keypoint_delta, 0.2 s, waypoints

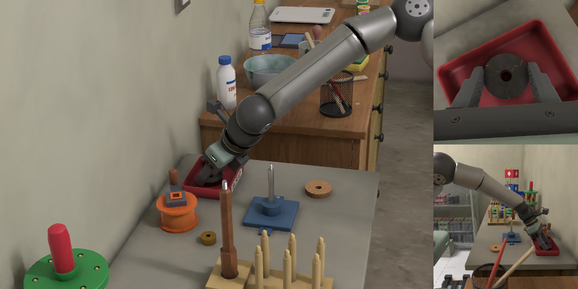R -53 736 1237, -45 81 37, 64 0 77, 54. Camera 1518, -3 47 88, 100 5 0

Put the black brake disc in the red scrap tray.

R500500500492499490508499510
